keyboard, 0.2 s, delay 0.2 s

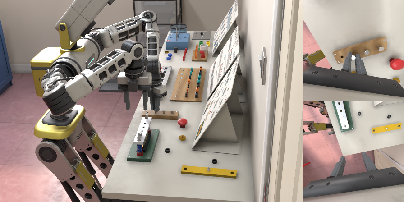R -89 696 1356, 0 100 0, 99 0 -16, 51. L -31 939 1799, 0 100 0, 77 0 -64, 13. Base. Camera 986, -2 45 89, 100 5 0

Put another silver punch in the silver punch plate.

L> r6 x13
